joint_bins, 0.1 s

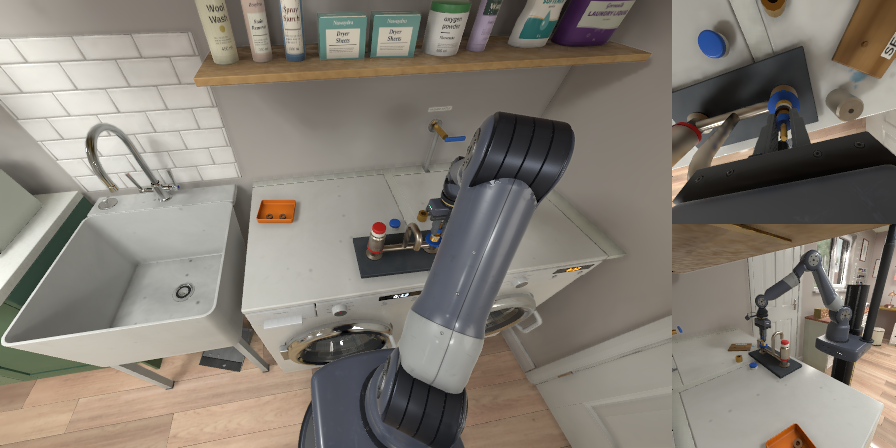R joints 33 42 80 0 58 -30, 474 -267 114, 0 0 -100, -5 -100 0, 19. Torso joints 548. Camera 18 140 722, 66 -11 -75, -17 -99 0

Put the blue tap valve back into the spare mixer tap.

128 129 128 128 127 128 21 128
